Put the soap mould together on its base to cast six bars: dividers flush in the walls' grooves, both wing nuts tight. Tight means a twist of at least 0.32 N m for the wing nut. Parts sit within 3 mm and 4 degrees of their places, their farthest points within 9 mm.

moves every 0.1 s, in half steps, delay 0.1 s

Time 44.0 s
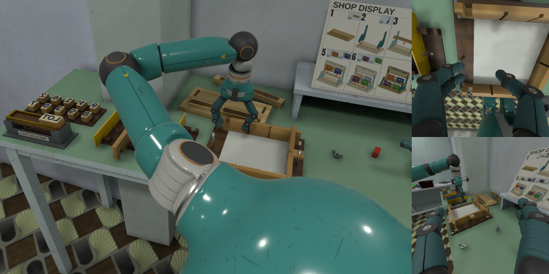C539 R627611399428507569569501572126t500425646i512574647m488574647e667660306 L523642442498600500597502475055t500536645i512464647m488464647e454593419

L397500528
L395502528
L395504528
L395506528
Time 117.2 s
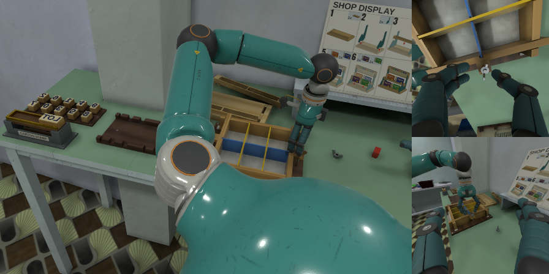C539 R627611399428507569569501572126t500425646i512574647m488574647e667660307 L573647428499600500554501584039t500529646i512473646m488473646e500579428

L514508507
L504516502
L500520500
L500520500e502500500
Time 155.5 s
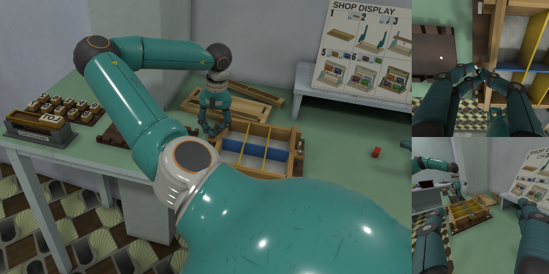C539 R627611399428507569569501572126t500425646i512574647m488574647e667660307 L513652444501600499596499473000t500508643i512486647m488500644e448580411

L502500504502506500500
hold
hold
L502502504500528502500
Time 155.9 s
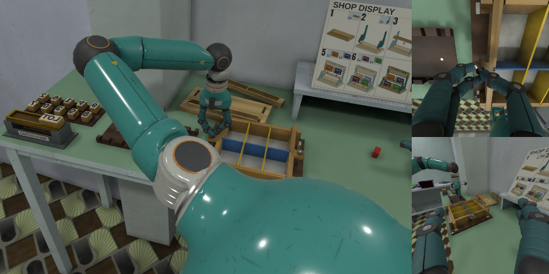C539 R627611399428507569569501572126t500425646i512574647m488574647e667660307 L513652444501600499596499471000t500507643i512486648m488500644e448580411

L502502502500554500500i500532482
L502502502502564500500
L502502502502560500500e502496500
L504502502502540500500
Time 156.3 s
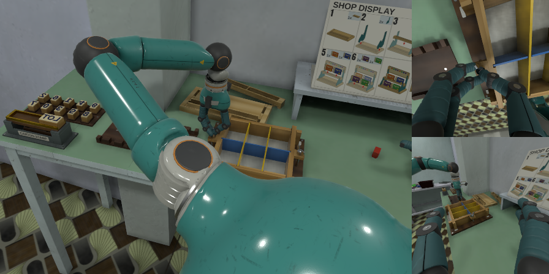C539 R627611399428507569569501572126t500425646i512574647m488574647e667660307 L513651445501600499581499442000t500507642i512486648m488500644e448581411

L504502502502520500500
Lt500475484i500532483m500514492
hold
Lt500481489i500525488m500510494
Lt500493497i500509497m500504498
Lt500501500i500499500m500499500
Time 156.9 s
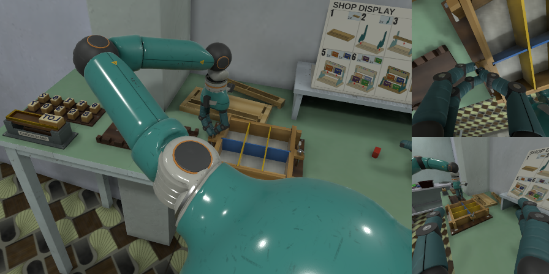C539 R627611399428507569569501572126t500425646i512574647m488574647e667660307 L513651445501600499574498433000t500507642i512485648m488500644e448580411

Lt500502500i500498500m500498500
Lt500504500i500498499m500496500
Lt500505500i500497499m500495500
Lt500517503i500492499m500477502
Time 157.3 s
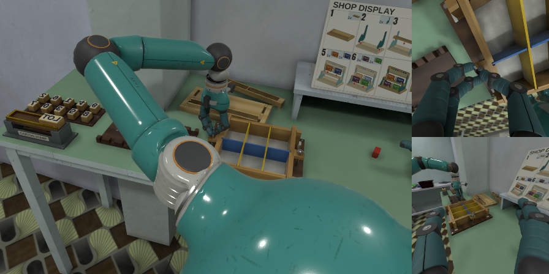C539 R627611399428507569569501572126t500425646i512574647m488574647e667660307 L513652445501600499573499432000t500508641i512481648m488500643e448580411

Lt500521504i500492499m500473503
Lt500519503i500495499m500472503
Lt500504501i500501499m500486502
Lm500499501
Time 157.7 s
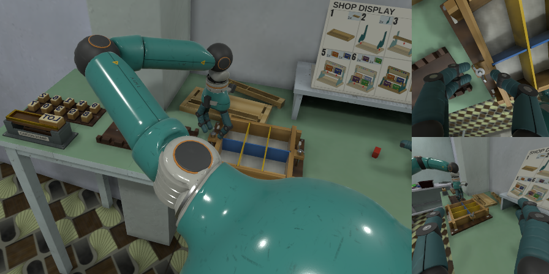C539 R627611399428507569569501572126t500425646i512574647m488574647e667660307 L513652445501600499573499431038t500528645i512474647m488473646e448580411

Lt500496500m500505501
hold
Lm500503500
hold
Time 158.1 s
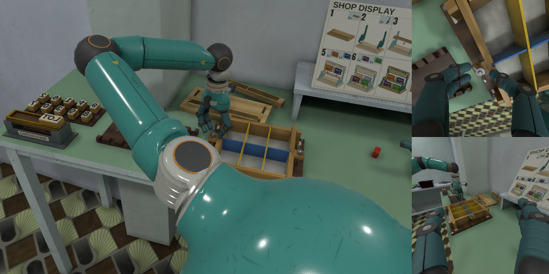C539 R627611399428507569569501572126t500425646i512574647m488574647e667660307 L513652445501600499573499431031t500525645i512476646m488476647e448580411

L500496500
L500484500
L500470500
L496452502502500500500
L488438502504500500500t500505500i500495500m500495500
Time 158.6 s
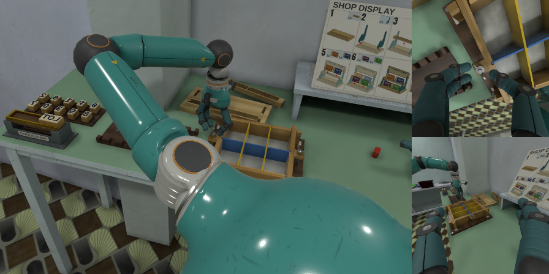C539 R627611399428507569569501572126t500425646i512574647m488574647e667660307 L513648445501600500573499431031t500525645i512476646m488476647e448580410

L470432505514500501500t500513500i500487500m500487500
L450436510526498501500t500514500i500486500m500486500
L437442514532498501500
L438450512530500501500
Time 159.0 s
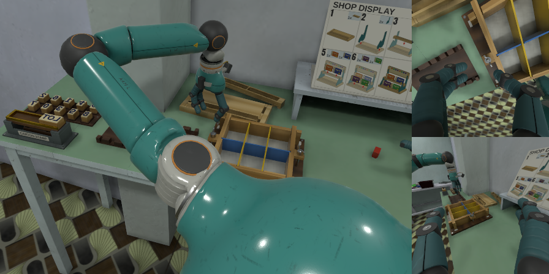C539 R627611399428507569569501572126t500425646i512574647m488574647e667660307 L507635446501599510573507432051t500535645i512467646m488467647e442577404

L452464510524500501500
L468476507516500501500
L484488503508500500500
hold
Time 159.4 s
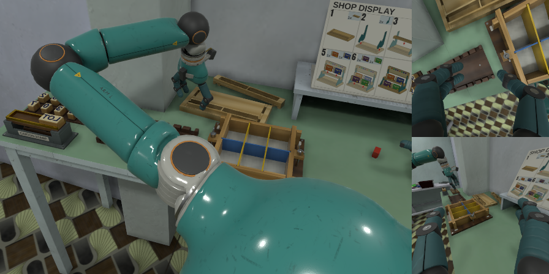C539 R627611399428507569569501572126t500425646i512574647m488574647e667660307 L497626449500596528573519434060t500539645i512462646m488462647e433578393

hold
hold
hold
hold
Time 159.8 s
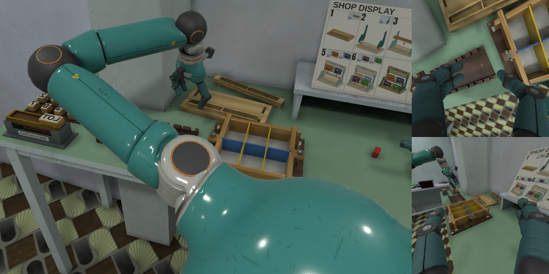C539 R627611399428507569569501572126t500425646i512574647m488574647e667660307 L496626449500596529573520435060t500539645i512462646m488462647e433578393

hold
hold
hold
hold
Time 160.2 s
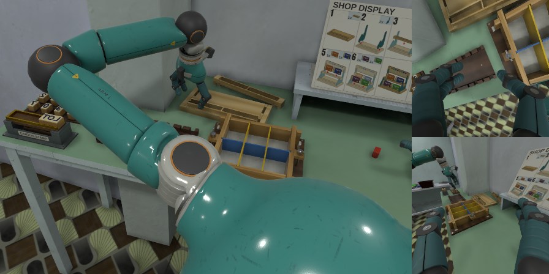C539 R627611399428507569569501572126t500425646i512574647m488574647e667660307 L496626449500596529573520435060t500539645i512462646m488462647e433578393

done
